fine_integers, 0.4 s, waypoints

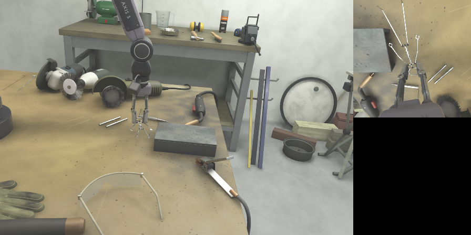R 456 62 58, 0 0 -100, -98 -22 0, 19. Camera 552 -691 424, 1 90 -43, 100 3 8
45572,6157,5778,24491,-19675,69,1918

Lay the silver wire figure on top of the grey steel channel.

48669,5046,8834,28075,-14121,64,49
